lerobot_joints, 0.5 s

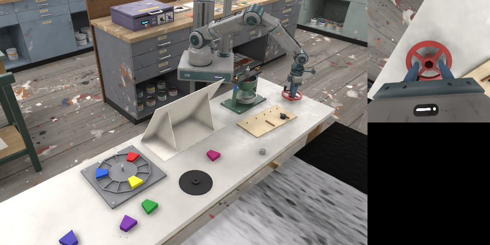R joints -60 55 22 82 -26 47 -4, 231 576 45, 1 0 -100, 100 8 1, 52. Torso joints 541. Base. Camera 1891 158 952, -81 -12 -58, -14 99 0
{"j1.pos": -60.1, "j2.pos": 55.2, "j3.pos": 21.9, "j4.pos": 82.2, "j5.pos": -25.5, "j6.pos": 47.5, "j7.pos": -3.6, "grip.pos": 47, "t1.pos": 541.4, "forward.pos": 0.0, "left.pos": 0.0, "turn_left.pos": 0.0}

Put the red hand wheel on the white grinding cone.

{"j1.pos": -60.4, "j2.pos": 56.4, "j3.pos": 21.4, "j4.pos": 82.2, "j5.pos": -25.9, "j6.pos": 46.1, "j7.pos": -3.3, "grip.pos": 11, "t1.pos": 541.4, "forward.pos": 0.0, "left.pos": 0.0, "turn_left.pos": 0.0}
